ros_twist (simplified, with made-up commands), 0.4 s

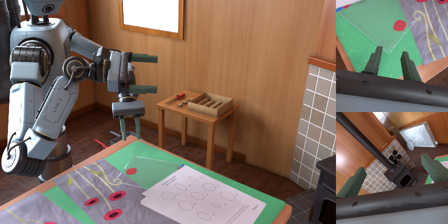R 397 -443 352, 99 -9 -7, -11 -89 -44, 110. L 333 -291 77, 6 -64 -77, -100 -8 -1, 38. Camera 311 -1371 661, 13 90 -42, 99 -13 1

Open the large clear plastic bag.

right_twist: {linear: {x: 0.000, y: 0.000, z: 0.000}, angular: {x: 0.00, y: 0.00, z: 0.00}}
right_gripper: {position: 0.110}
left_twist: {linear: {x: 0.015, y: -0.080, z: -0.104}, angular: {x: -0.18, y: -0.01, z: -0.02}}
left_gripper: {position: 0.038}
